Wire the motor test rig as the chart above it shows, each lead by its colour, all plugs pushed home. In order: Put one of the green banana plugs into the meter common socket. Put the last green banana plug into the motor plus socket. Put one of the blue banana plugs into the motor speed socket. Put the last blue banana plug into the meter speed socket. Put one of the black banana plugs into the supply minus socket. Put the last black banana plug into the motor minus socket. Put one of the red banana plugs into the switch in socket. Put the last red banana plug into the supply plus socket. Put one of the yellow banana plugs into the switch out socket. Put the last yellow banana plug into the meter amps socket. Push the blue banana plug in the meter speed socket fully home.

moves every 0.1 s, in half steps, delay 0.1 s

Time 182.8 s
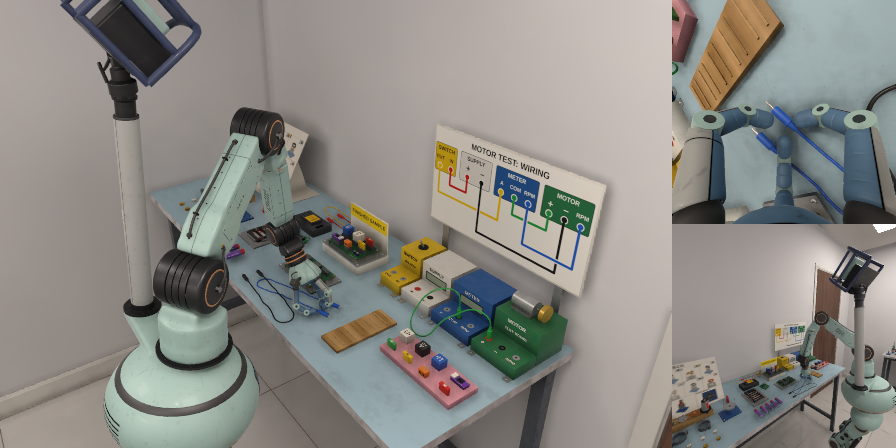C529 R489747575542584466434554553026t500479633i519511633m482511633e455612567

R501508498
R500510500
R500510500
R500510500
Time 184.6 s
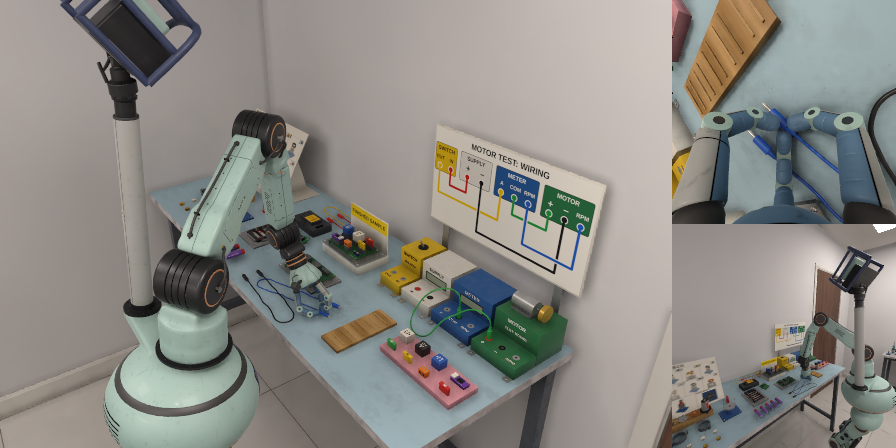C529 R489749575542584466434554553010t500487633i511507633m488507633e456613568

Rt500502499i496497497m504498497
Rt500503498i495497496m505498496
hold
Rt500502499
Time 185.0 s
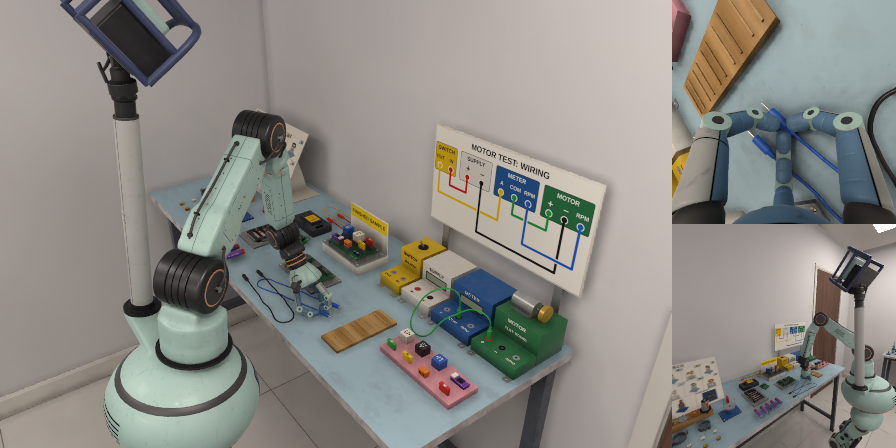C529 R489749575542584467434554553008t500487631i510505632m489505632e456614568

Rt500501500i496498498
hold
R500498500i495498497
R499494502t500502500m505498496
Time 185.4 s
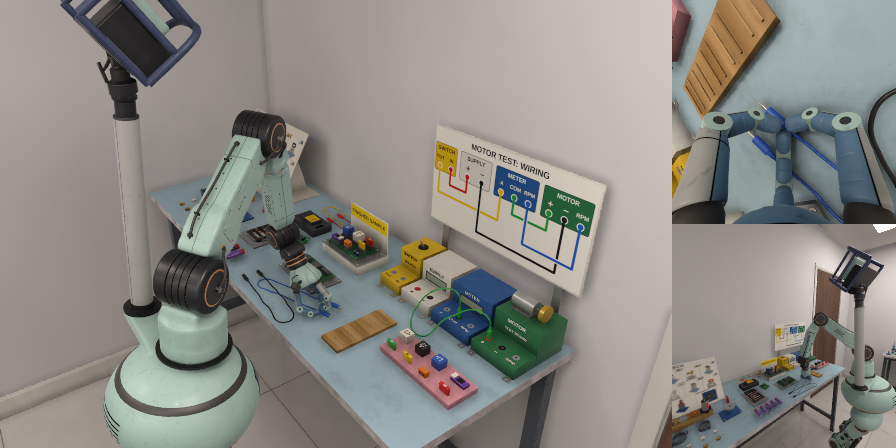C529 R489749575542584466434554553007t500488630i509505632m490505632e456613568

R496484502502500501500i494498496m506497496
R496470502t500502500i493498496
R498456503502500501500t500504499i492496495m507496496
R502444504504502500500m508497495
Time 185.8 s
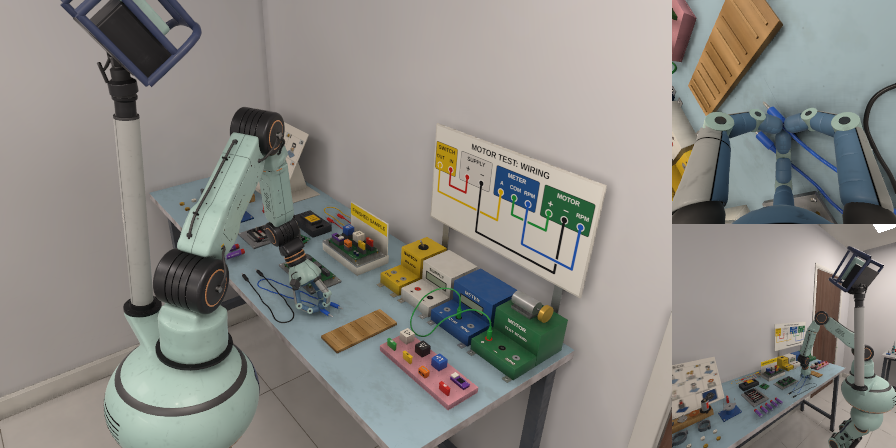C529 R488744576541585467434553553005t500490630i509504632m490505632e454608565

R507436504507502500500
R508432502507500500500t500502499i491497494m509497494
R507428504505500499500
R504422505505502499500
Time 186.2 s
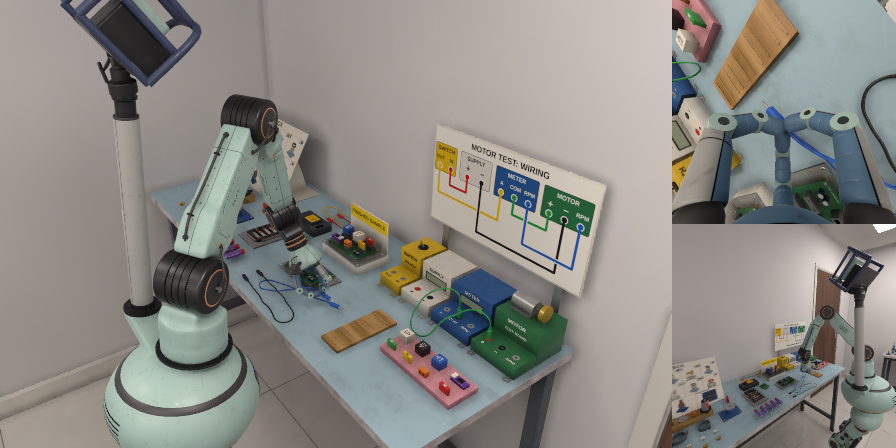C529 R490730577542586471434550556002t500492629i509503632m490504632e451597554

R503412506507502500500t500502500m509497495
R507398508510500499500
R510390506511500497500i491497494
R510386506513502498500t500502499i490496494
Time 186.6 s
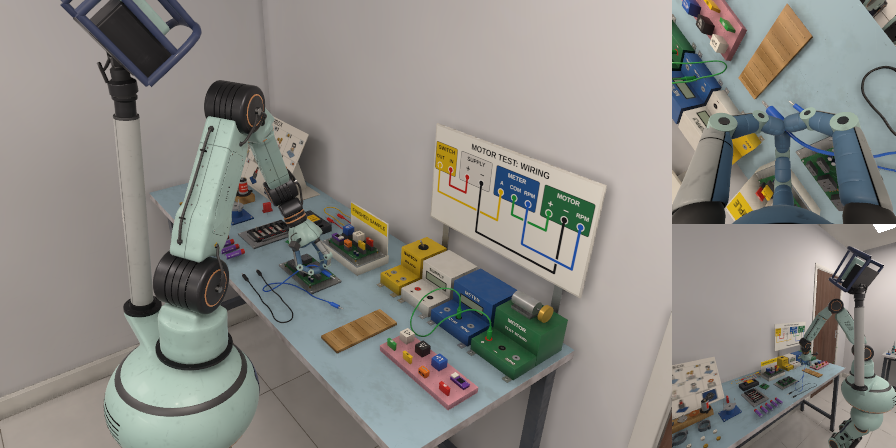C529 R491709578542588477435547560002t500493630i509503633m491504633e445586538

R512382507513502498500
R513384505511502497500
R513382505514502496500
R513382505514500496500
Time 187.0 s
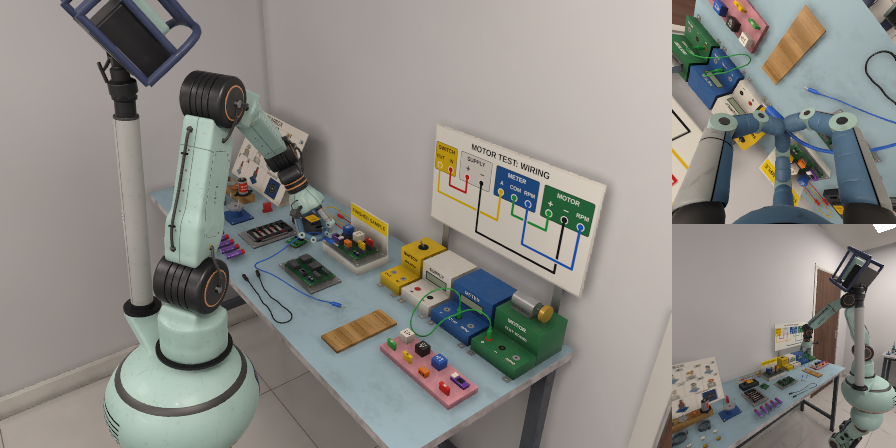C529 R493684580544589485436542565002t500493630i508503633m491504633e438578520

R513382505513500498500
R512380507513502498500
R510382506511502497500
R511382504513502498500
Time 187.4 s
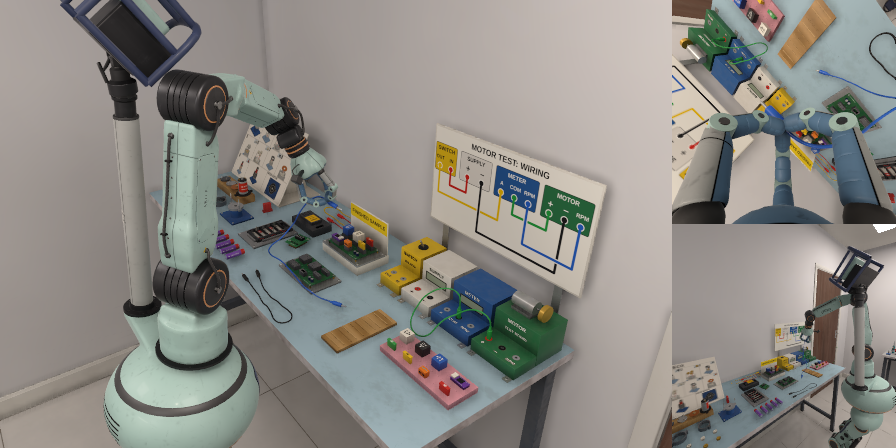C529 R496658581545589494437536569002t500493630i508503633m491504633e433576508

R516390493512504500500
R525406473508508502500
R531422455504510505500
R534436446503512506500
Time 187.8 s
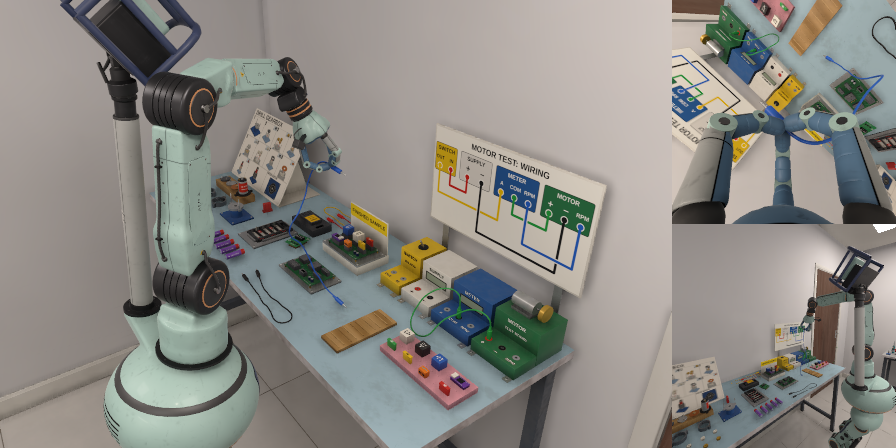C529 R500635577544590499440530574002t500493630i508503633m491504633e429575501

R533444443503514506500
R531446442503514506500
R531448439500514507500
R534452430500516507500
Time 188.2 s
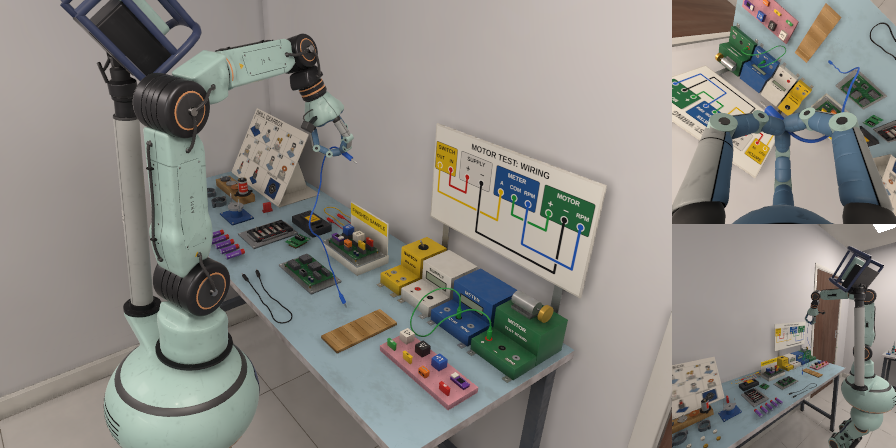C529 R506623565539592498446525580002t500493630i508503633m491504633e427575499

R537462417499518509500
R537478404497520510500
R539488393496522511500
R536494389497522510500
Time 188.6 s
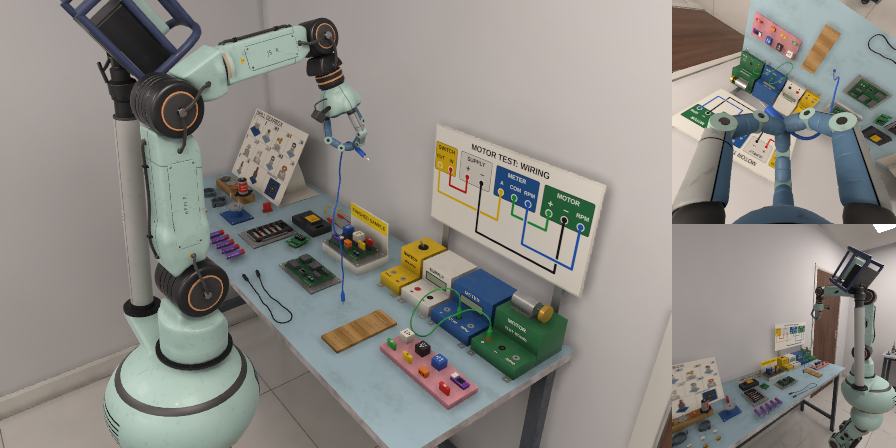C529 R514616545531595493456521587002t500493630i508503633m491504633e425575501

R533496387496522507500
R528498389497522505500
R525498390497524505500
R521496388498524503500
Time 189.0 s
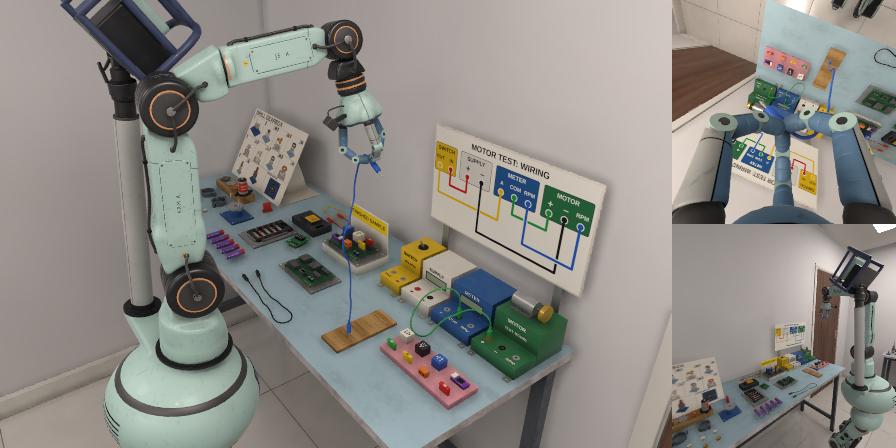C529 R520615521524596488469520593002t500493630i508503633m491504633e425575503

R518498390500522500500
R514498388503522499500
R509498392503522499500
R508498398501520498500
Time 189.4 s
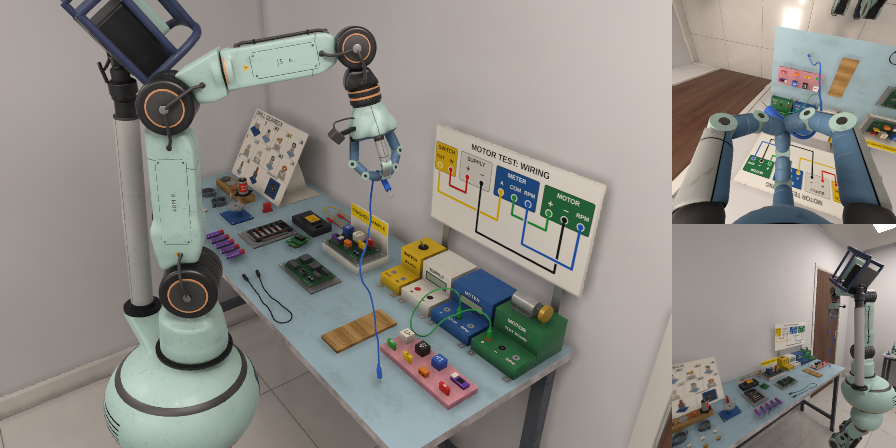C529 R523614497520597486485517597002t500493630i508503633m491504633e426575505

R506498413501518498500
R504498429501514498500
R504500442501512498500
R501500450501510498500
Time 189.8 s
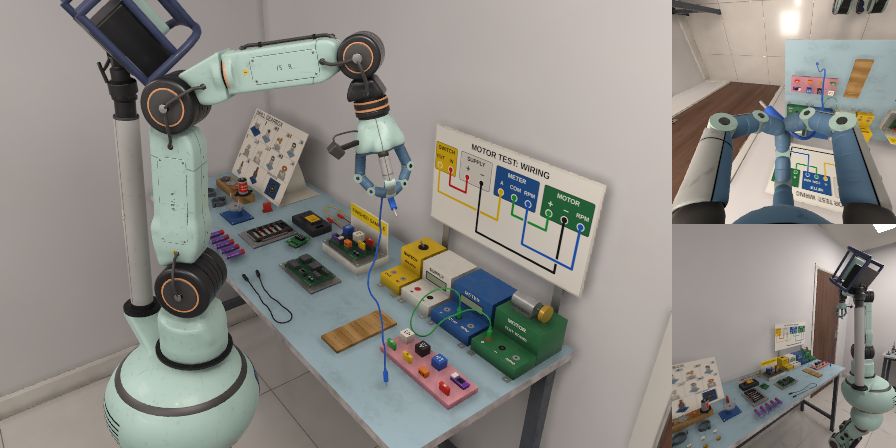C529 R524613479520597486497515599002t500493630i508503633m491504633e430575506

R502498453504510498500
R501498454504510498500
R500500461501508498500
R500500472501504498500
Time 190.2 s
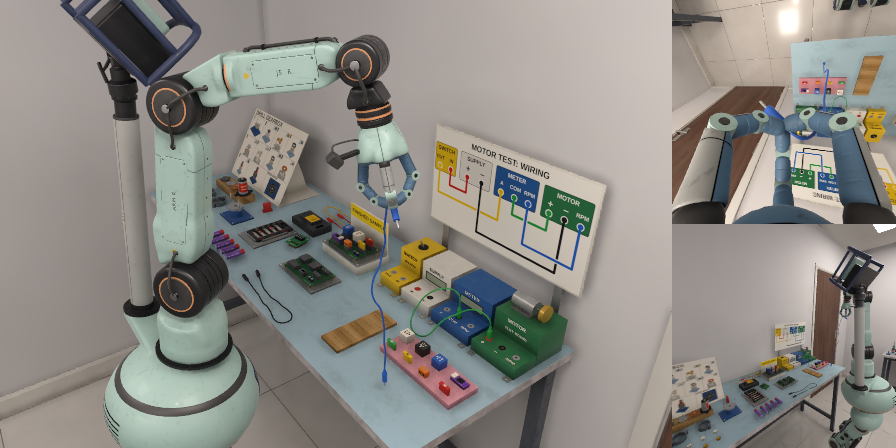C529 R524613469520597487504512599002t500493630i508503633m491504633e432575505

R499498486501502498500
R500498493
hold
hold
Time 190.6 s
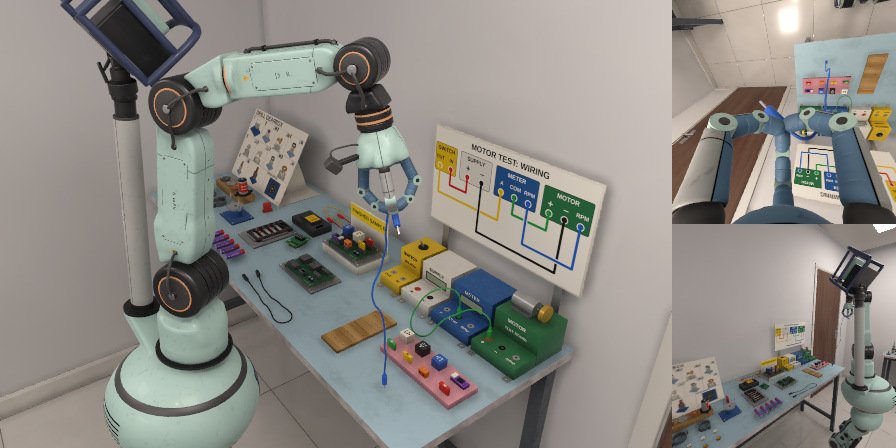C529 R524613466521597487506512599002t500493630i508503633m491504633e433575505

hold
hold
hold
hold
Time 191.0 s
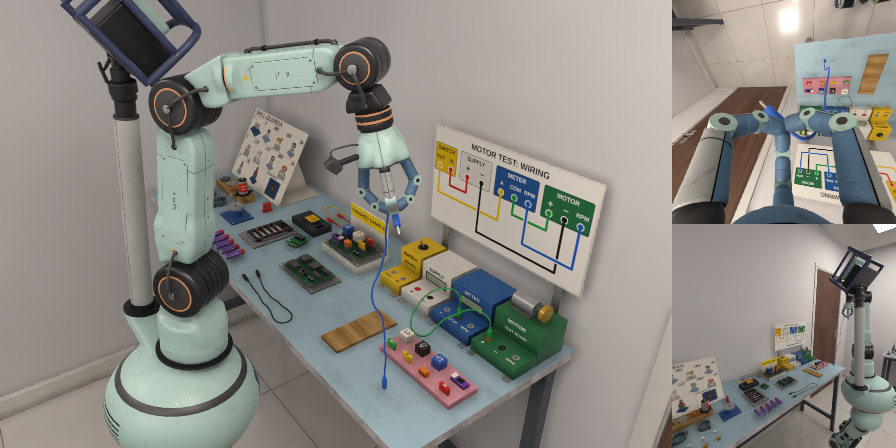C529 R524613466521597487506512599002t500493630i508503633m491504633e433575505

R499514502
R499532502
R499554502
R505570503500502500500
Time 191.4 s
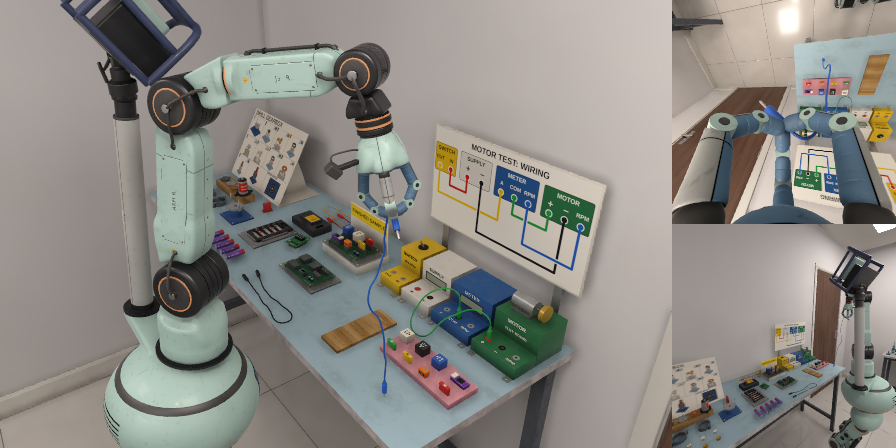C529 R524618466521597487506512599002t500493630i508503633m491504633e431575505

R531562514505508496500
R560538523511514493500
R580516533515516490500
R590500536519516488500
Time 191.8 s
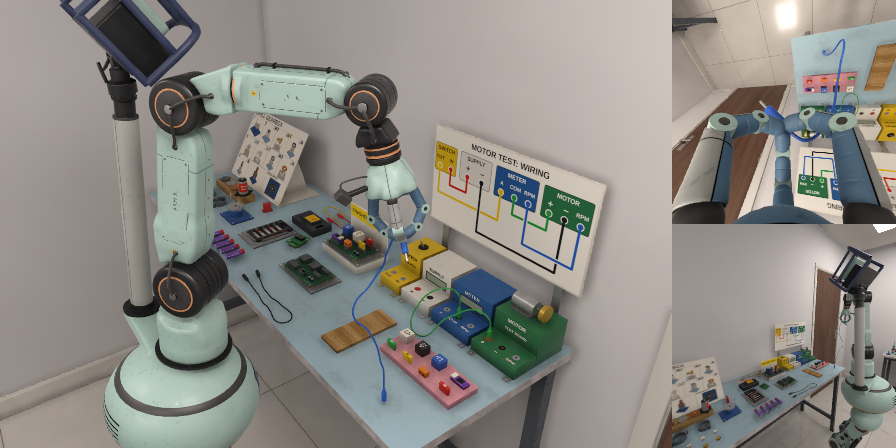C529 R533629470523597491513506599002t500493630i508503633m491504633e438576503

R594498538521518487500
R596504537521520487500
R596516537521520487500
R598528538523520488500
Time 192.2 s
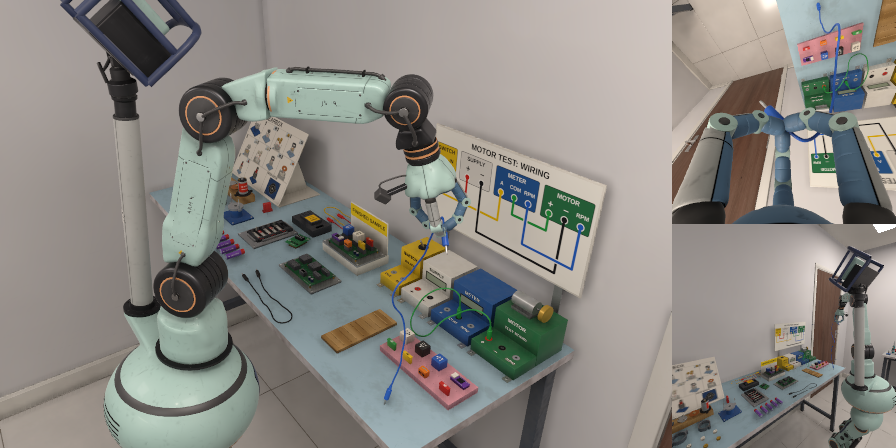C529 R554629478531595501526490596002t500493630i508503633m491504633e452579499

R596540537523520488500
R595548536525518489500
R592552537526518487500
R587560537526520487500
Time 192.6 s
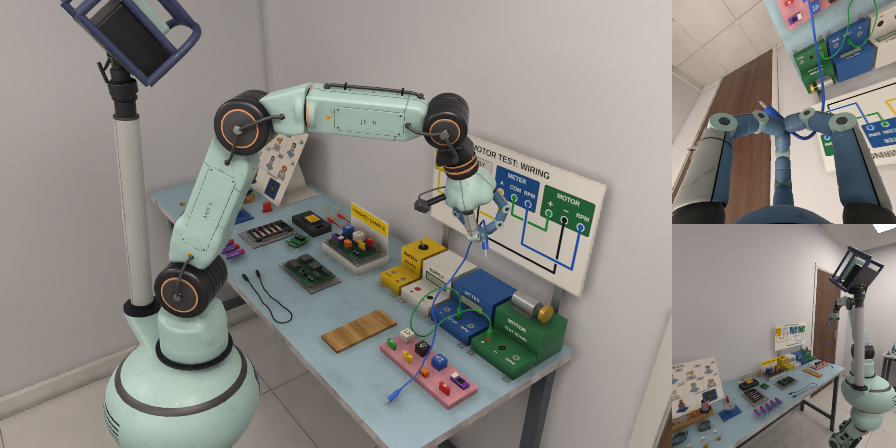C529 R575638486539591512538472588002t500493630i508503633m491504633e466585497

R576576540529522489500
R560590540528520491500
R541602537528520491500t500503499m509496493
R525610537530520492500
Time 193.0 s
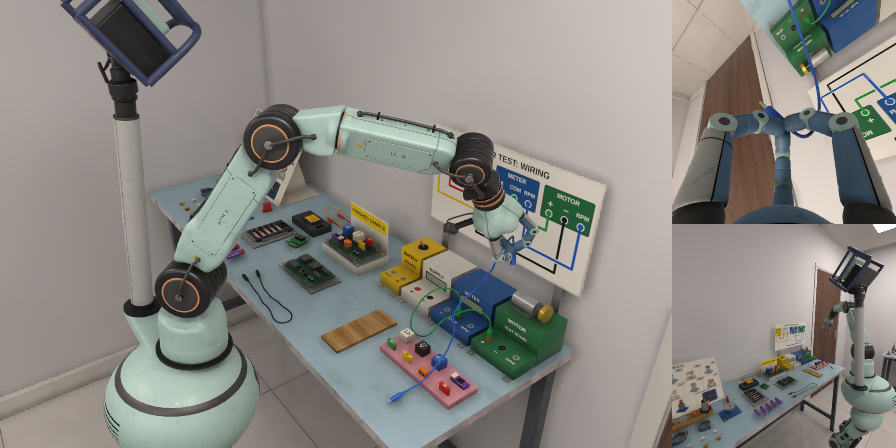C529 R590656495548585523548453574002t500493630i508503633m491504633e476591497

R516616537530518492500
R514620536529518494500
R515616534528518495500
R516614532528516495500
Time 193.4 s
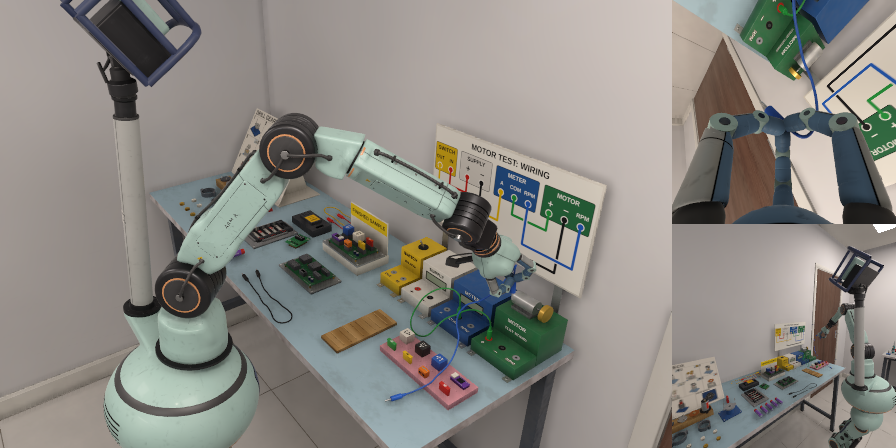C529 R595681504555576534554436554001t500493630i508503633m491504633e484597497

R516606528523512497500
R518594524515508497500
R520586521510504499500
R519574518505502499500
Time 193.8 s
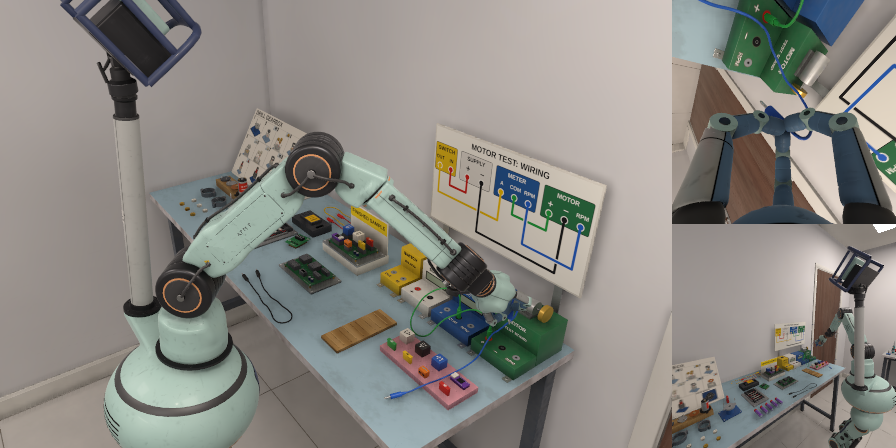C529 R599703510560569541557428540001t500493630i508503633m491504633e494607497

R520568517
R521562515t500502499i491497494m508497494
R520562514t500501500i493497495m507498495
R520558514
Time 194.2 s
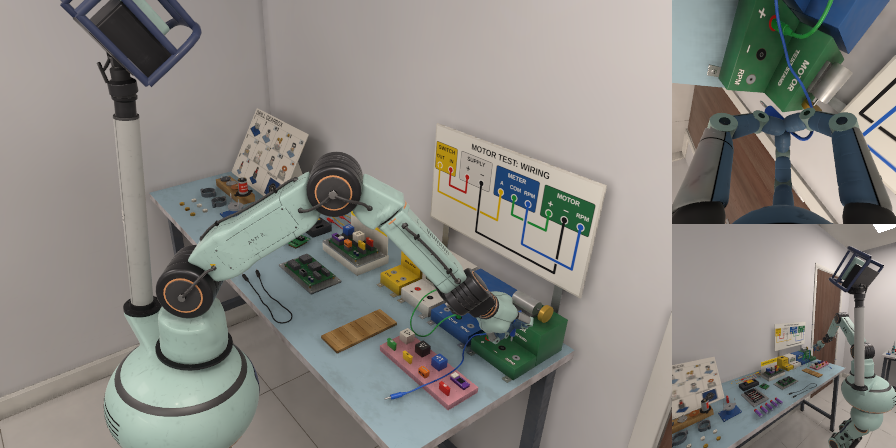C529 R603717514560568541557427538001t500493630i508503633m491504633e502618497

R515544511
R509528505
R503512502
R502504501
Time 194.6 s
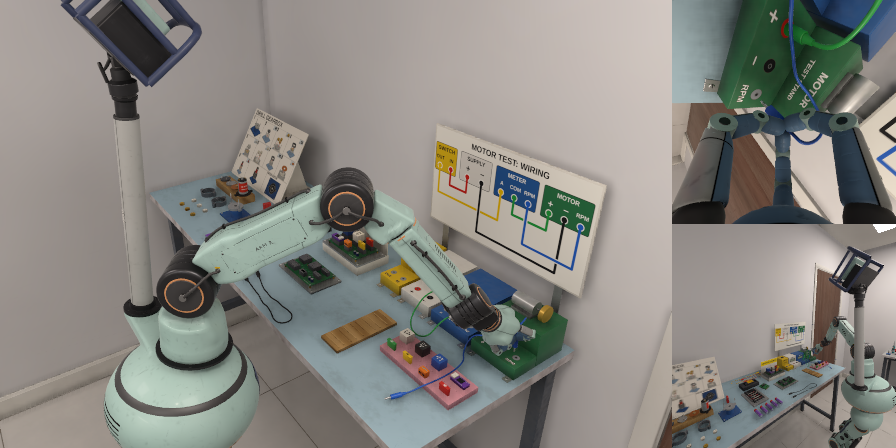C529 R606725516560568541557427538002t500493630i508503633m491504633e505623498

hold
hold
hold
R500504500501500503500
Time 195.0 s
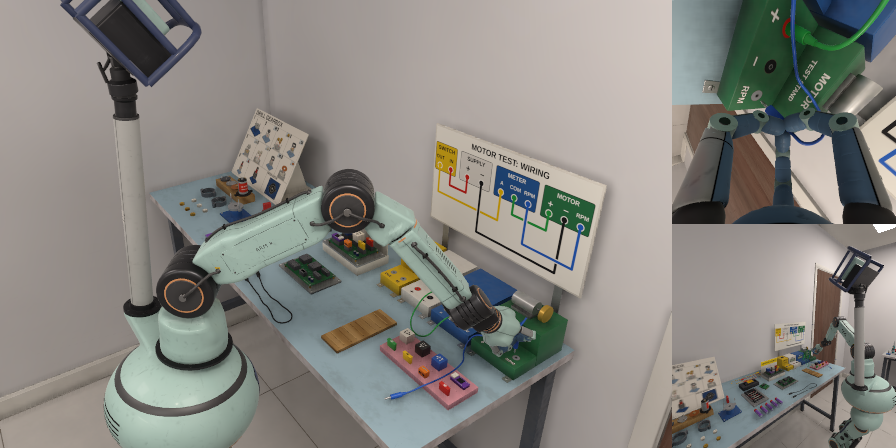C529 R606726516560568541557427538002t500493630i508503633m491504633e505623498

R500508500503500506500
R501512498505500507500
R501512498505500507500
R502510501
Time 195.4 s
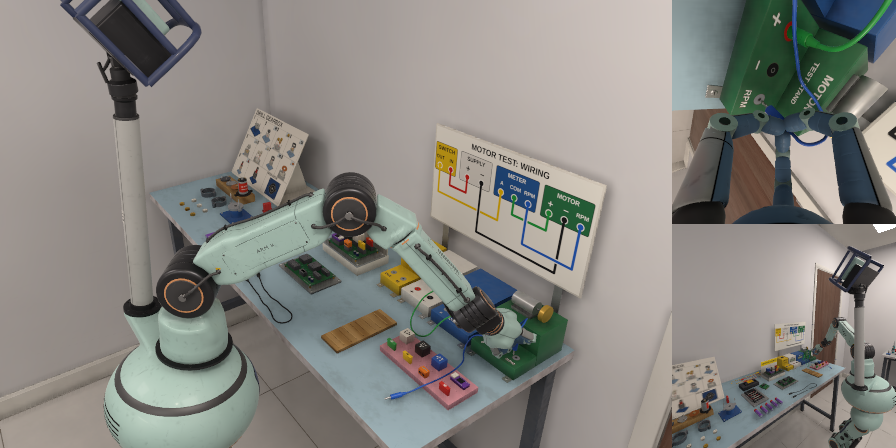C529 R606728516557570543560429536002t500493630i508503633m491504633e507625497

R504506500501500503500
R506504501
R507504500
R504504500
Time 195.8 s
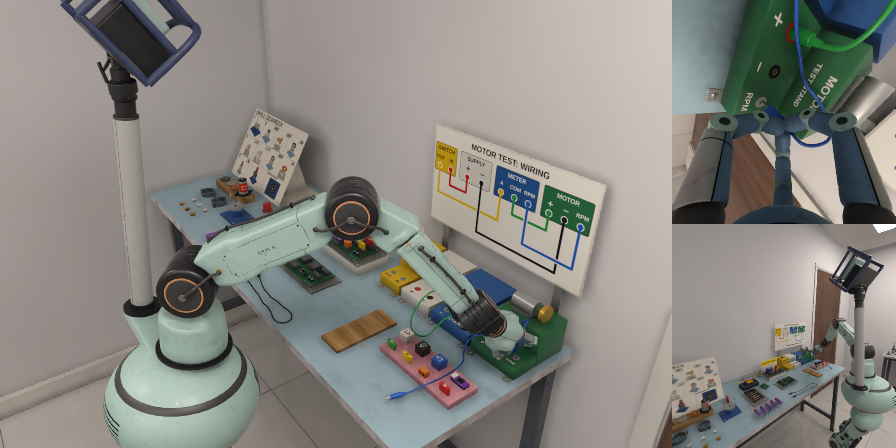C529 R607729516556571544561429536002t500493630i508503633m491504633e507627497

R504504500
R505504499
R504504498
hold
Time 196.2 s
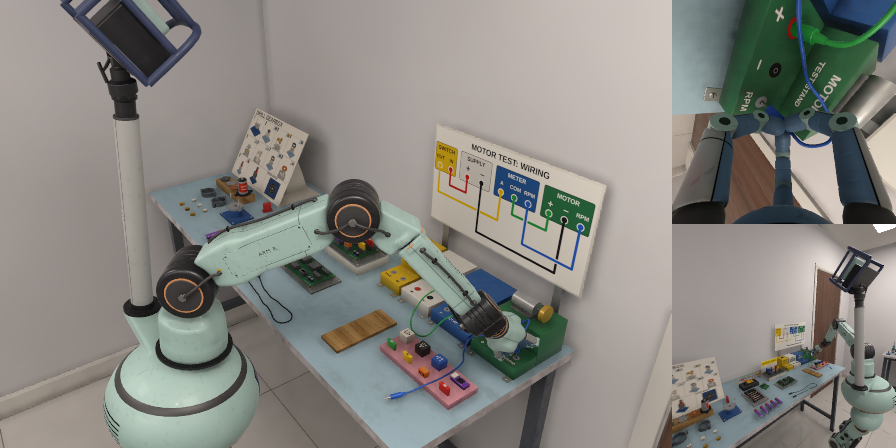C529 R608730515556571544561429536002t500493630i508503633m491504633e508628497

hold
Ri492497495
R500502500t500505498i488495491m512495492
R499504502t500508495i483492486m516492487
R499506502
R499508502t500508495m517492486
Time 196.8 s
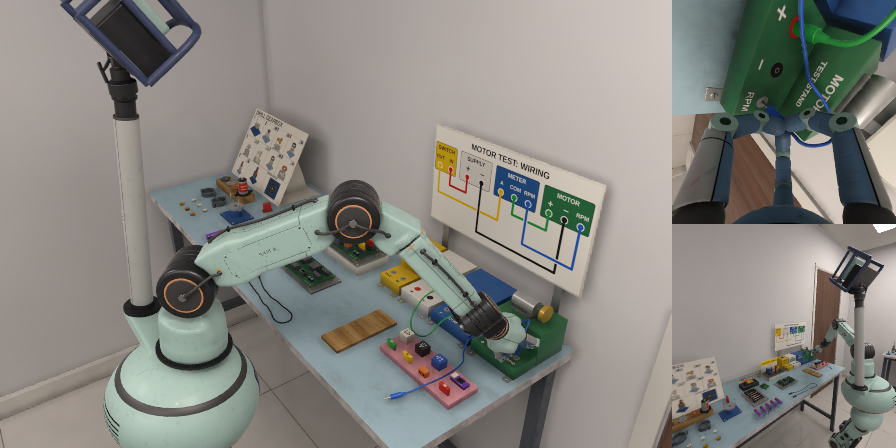C529 R608731516556570544561429536001t500493630i508503633m491504633e508629497

R500510500i482491485
R500512500t500509494i481490483m519491484
R500514500t500511492i479489480m520489481
R500514500t500512491i477488478m522488479
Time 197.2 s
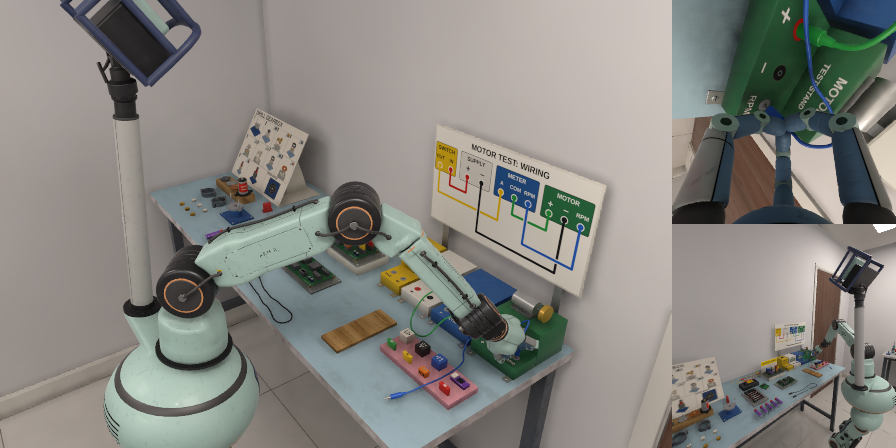C529 R608732516556570544561429536001t500494630i509504634m491504633e509630497

R500516500
R499520502
R499522502
R501524503
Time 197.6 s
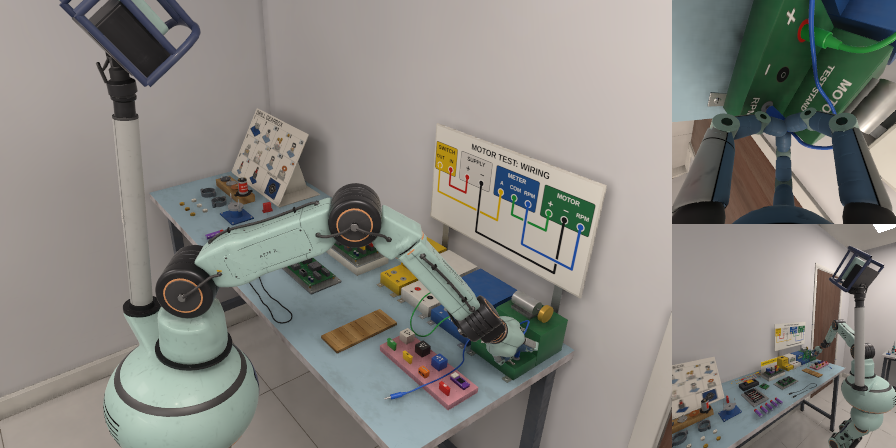C529 R608734515556570544561429536001t500495630i509504634m491504633e509631497

R502520501
hold
hold
R502510501t500509493i479488480m520489481
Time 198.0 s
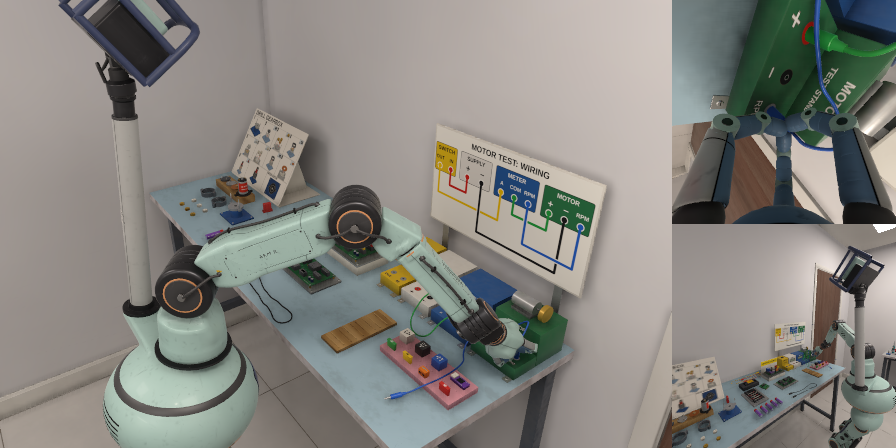C529 R608734515557570544560429536001t500495629i509505634m491505633e509631497

R500502500t500499498i490495490m509495491
R500500500t500488502i504503497m496503498
Rt500485503i509507499m491506499
R496494495t500487504i511508501m490508501
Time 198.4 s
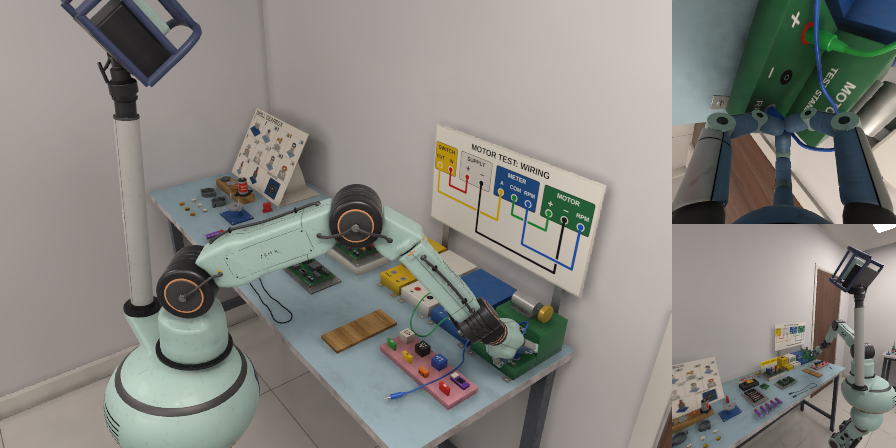C529 R608734515556570544561429536012t500485631i512506631m488506631e509631497

R491484492t500493502i508505502m493505502
R480470486i503502501m497502501
R473456482497500505500
R470430480492500518500t500501500i499500500
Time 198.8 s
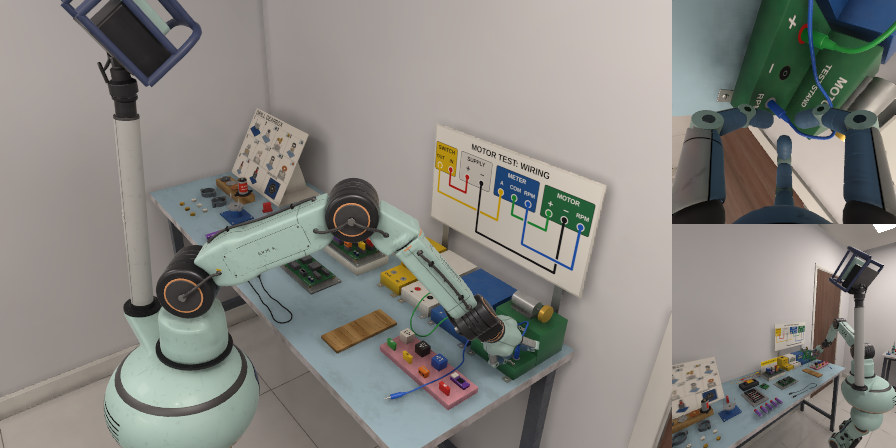C529 R604728512555571543562430536027t500478633i519511633m482511633e506624496

R469408482485502533500t500501500
R467398481479502541500
R461402480475502548500
R441428478470504556500
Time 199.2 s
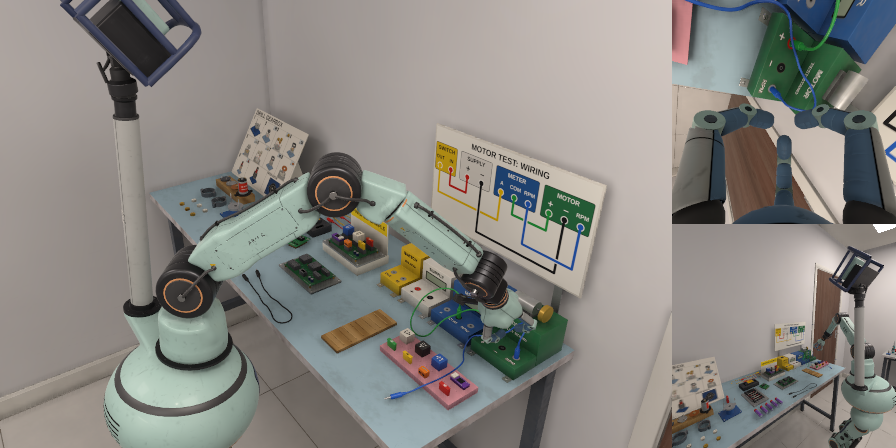C529 R596708508533589532578455543026t500479633i518511633m482511633e498612498

R417460472464506562500
R404500474463508560500
R398530480465506556500
R399550483468504551500
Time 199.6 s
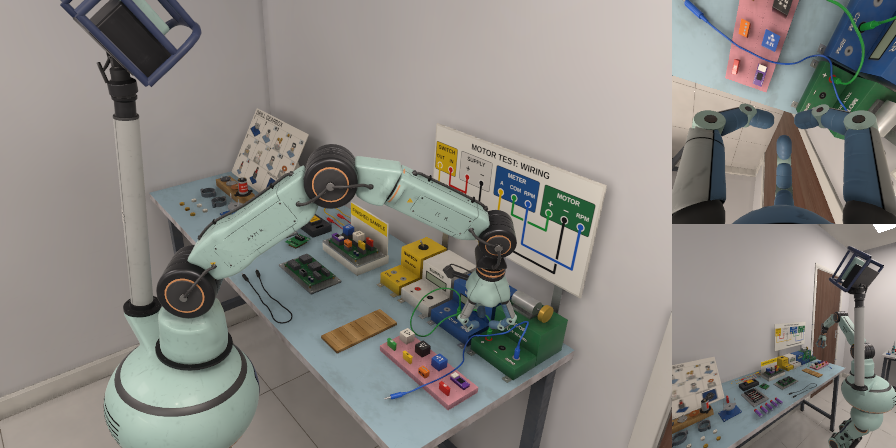C529 R575707502493600507590503544026t500479633i518511633m482511633e498612502

R400558486470504547500
R402564485470504543500
R407566485472504540500
R417572487478504534500
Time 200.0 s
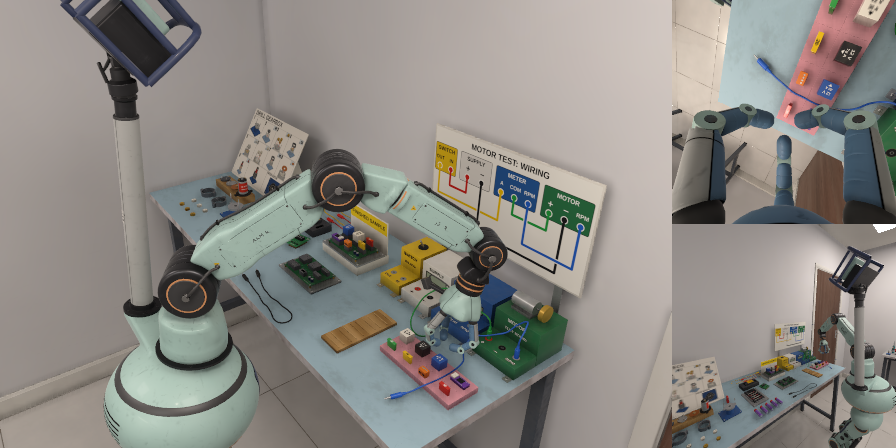C529 R553720498463592487584539537026t500479633i518511633m482511633e502617506

R433576489484502523500
R445576491491500516500
R456574493495500509500
R471558495497500505500
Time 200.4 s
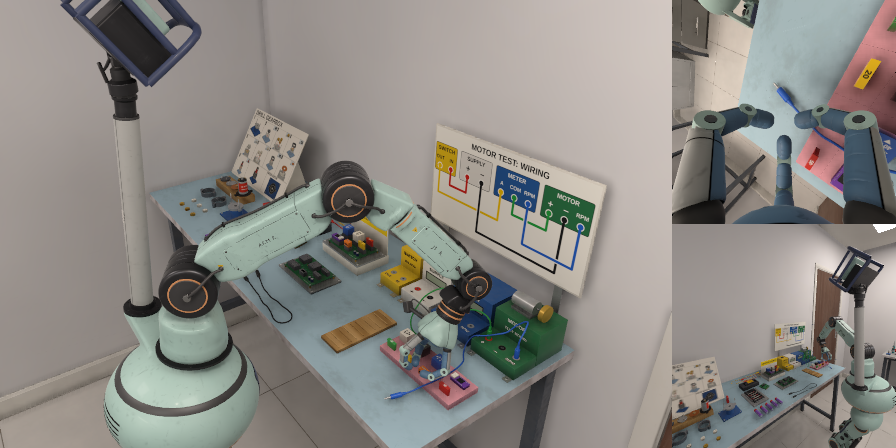C529 R540736496451585481579552532026t500479633i518511633m482511633e506624508

R483538497
R492520498
R497510498
hold
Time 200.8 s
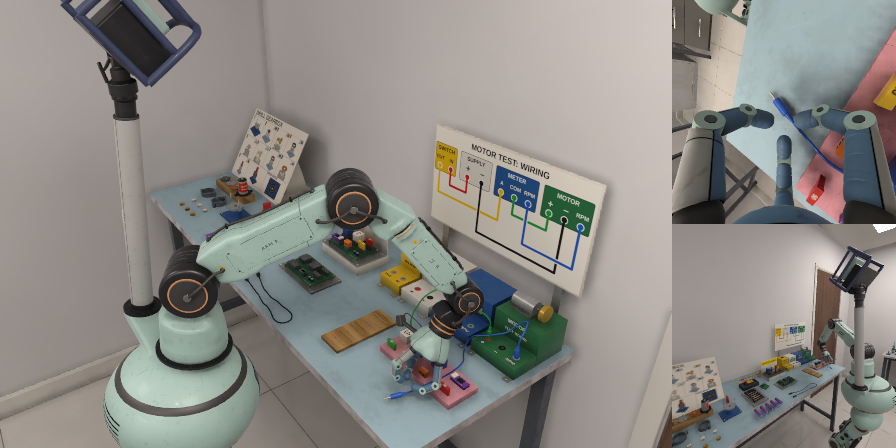C529 R538741495450585480578553532026t500479633i518511633m482511633e507627508

hold
hold
R498502499500498500500
R497504498500496500500
R496506495500496500500
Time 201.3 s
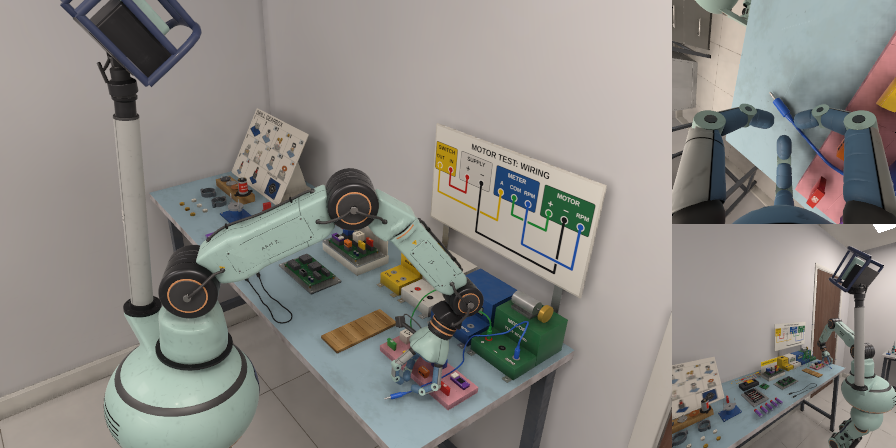C529 R538742495451584479578553533026t500479633i518511633m482511633e507627508

R496508495498496499500
R496508495498496499500
R496508495500496500500
R496508495500496500500
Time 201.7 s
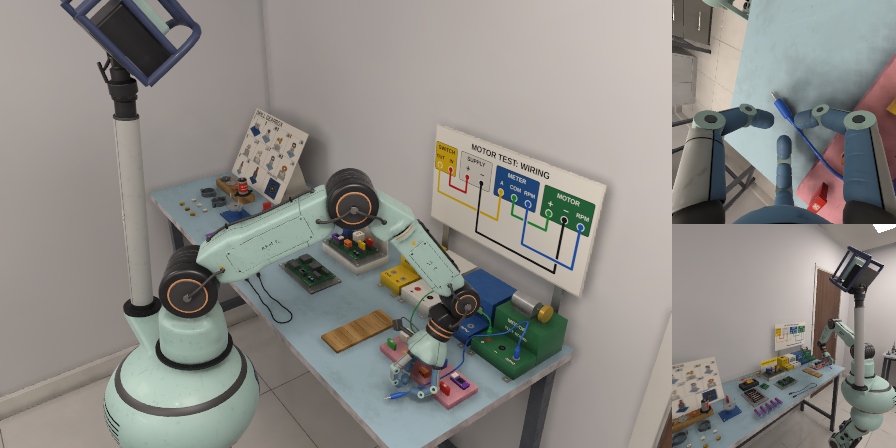C529 R537744494452585478577553535026t500479633i518511633m482511633e507627508

R496508495500494500500
R496508495
R495508497
R496508500
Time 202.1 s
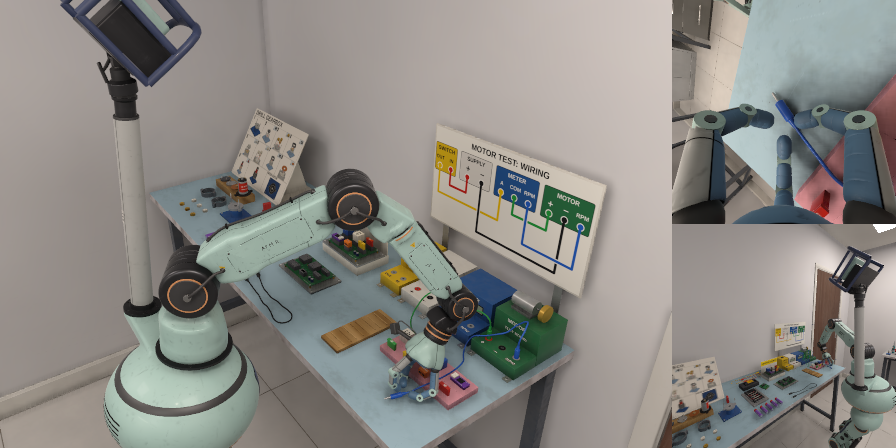C529 R536745493452585476576553537026t500479633i518511633m482511633e507627508

R496508500
R496508500
R497508498
R498508499
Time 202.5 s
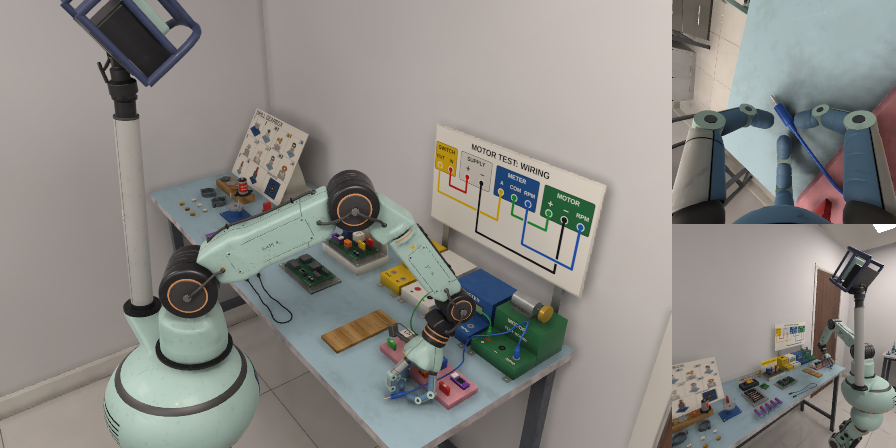C529 R535747493452585476576553537026t500479633i518511633m482511633e507628508

R500508500
R500508500
R500510500
R500500500
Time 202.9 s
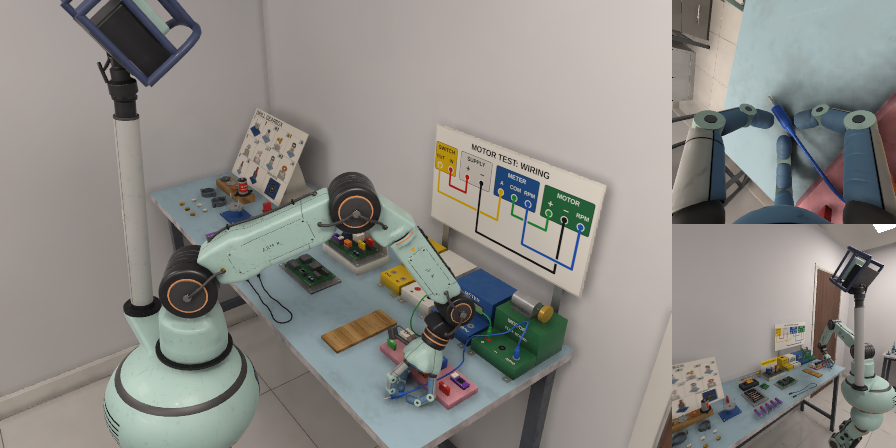C529 R535749493452585476576553537025t500479633i518510632m482510632e508629508

Rm500501501
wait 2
Ri501500500
hold
Rt500504500i497498500m503498500
Rt500505500i496497500m504497500
R500502500t500505500i496498500m505497500
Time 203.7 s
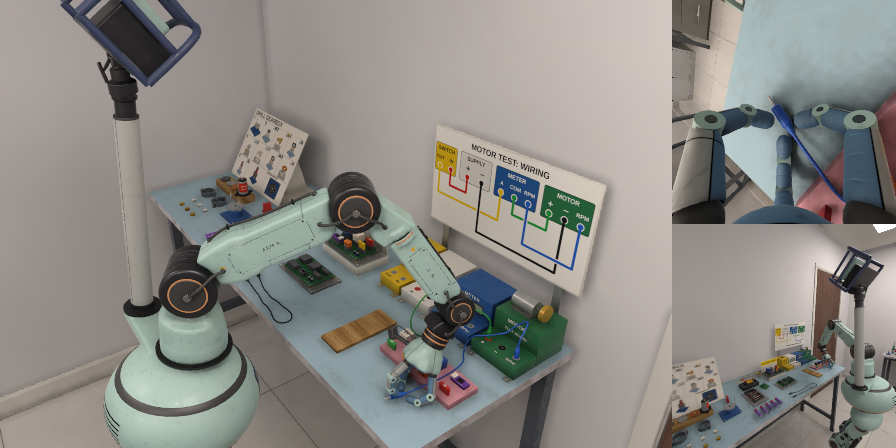C529 R535748493452585476576553537023t500481633i517510633m483510633e508629508

Rt500504500i496498500m505497500
R500502500t500504500i496498500m505498500
R500502500t500499500i496498500m505498500
R500504500i499500500m505497500
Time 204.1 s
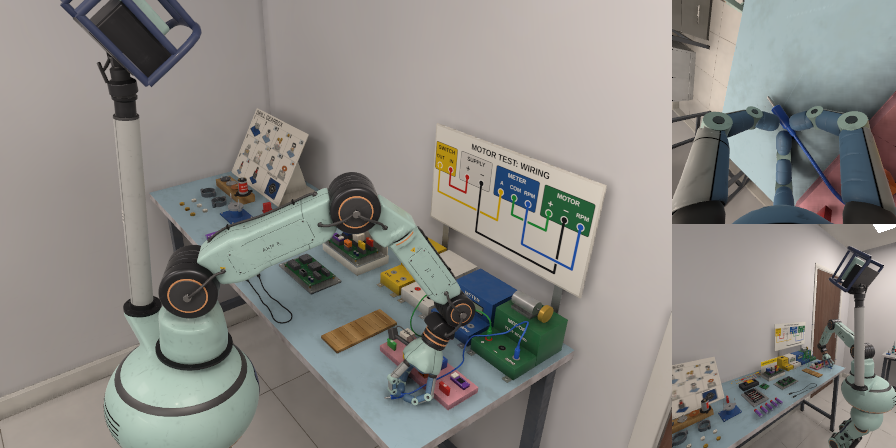C529 R535749493452585476576553537012t500486633i513507633m489507633e508629508

Rm505497500
Rt500503499i497499498m502499498
Rt500505498i495498497m503499496
hold
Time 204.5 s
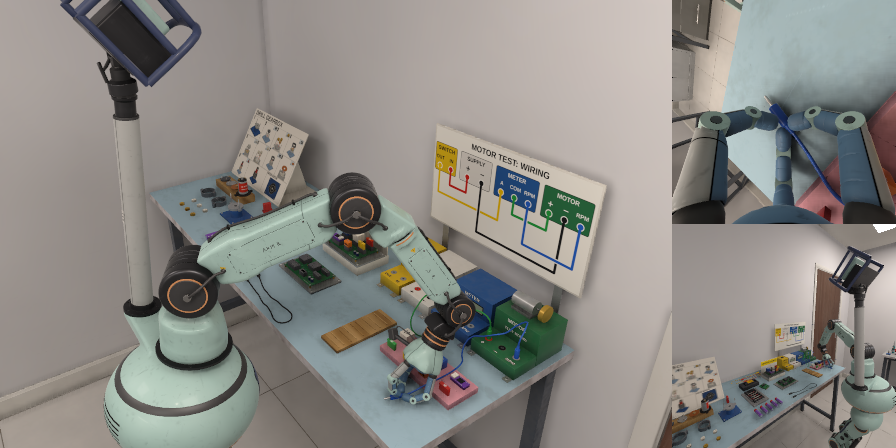C529 R535749493452585476576553537009t500486632i512507633m491504633e508629508

Ri495497497
R500494500i494497496m504499497
R504482500i493496496m505499497
R509458501503500495500i493496495m506498496
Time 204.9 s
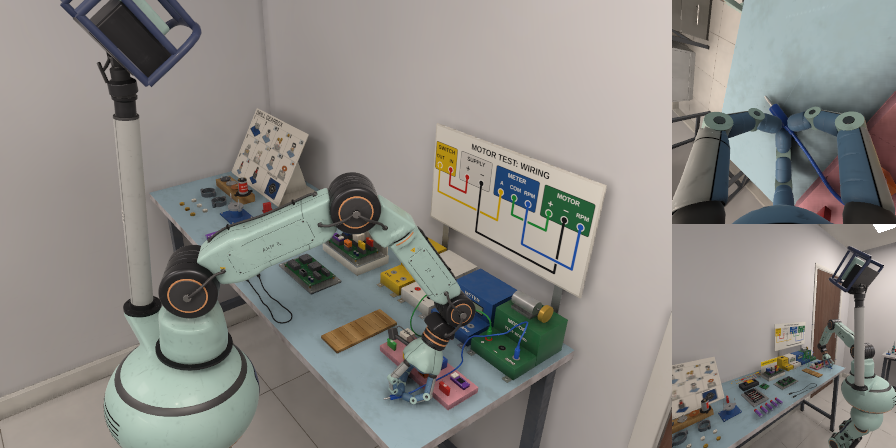C529 R535748493452585476576553537007t500489631i511506632m491504632e508628508

R515432502509498489500t500503499i493497496m507497496
R517404503517496480500t500504498i493497495m507497495
R515384502525496468500i492496495m508496495
R517378503532494461500
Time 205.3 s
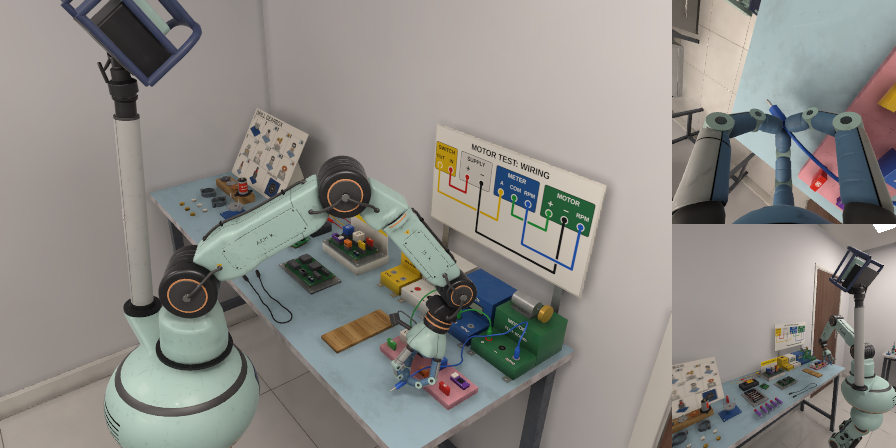C529 R539731494463591484581540543005t500490630i510505632m492504632e496610505

R519378507534494457500t500503499
R530390524533492455500
R545404547536492449500t500502500i491497495m509497495
R555434569534492450500m509497494
